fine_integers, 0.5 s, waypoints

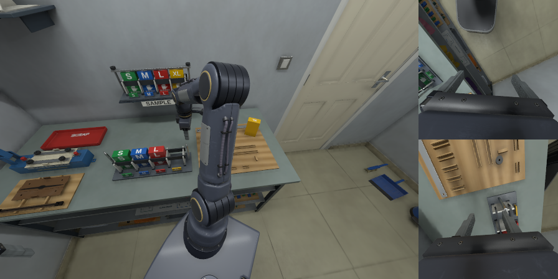R 341 -482 198, 1 1 -100, -44 90 0, 62. L 409 175 302, 0 0 -100, 0 100 0, 110. Base. Head -63 49. Camera 7 -71 737, 29 -59 -75, -89 -45 0
34104,-48218,19785,-7010,30507,81,6225,40927,17512,30187,0,-31394,-3,11000,0,0,0,-11058,8537

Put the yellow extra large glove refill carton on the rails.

21760,-62741,19102,-4590,31062,-69,6225,40948,17485,30183,1,-31406,-6,11000,0,-2,-2,-11037,8538
